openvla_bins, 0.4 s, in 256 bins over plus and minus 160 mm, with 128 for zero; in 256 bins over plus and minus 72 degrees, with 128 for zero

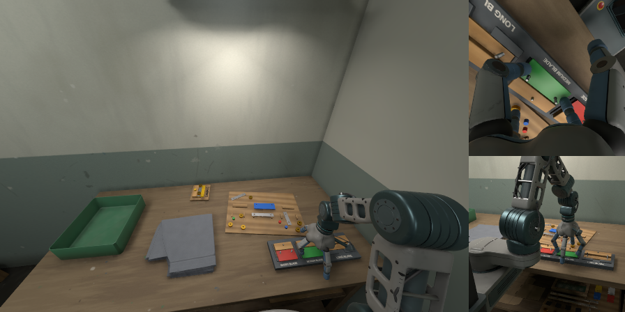R 351 421 697, 0 85 52, -99 6 -10, 80, tips 0 -49 157, 97 0 156, 0 50 157, -97 0 155. Base. Camera 772, 0 -85 -52

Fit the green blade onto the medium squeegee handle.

128 126 127 128 128 128 174 128 101 131 144 128 119 128 162 133 112 128 118 128 128 128
